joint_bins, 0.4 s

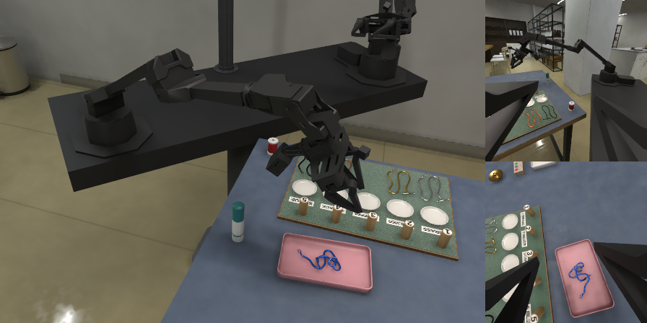R joints 24 57 19 13 71 156, 669 -158 979, 40 41 -82, 73 -68 2, 66. L joints 29 -33 152 110 50 42, 241 202 1077, 25 -96 -9, -95 -23 -22, 66. Camera 1059 -593 1456, -71 38 -60, 45 89 2

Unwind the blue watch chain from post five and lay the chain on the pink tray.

128 128 136 128 123 127 254 128 128 128 128 128 128 255
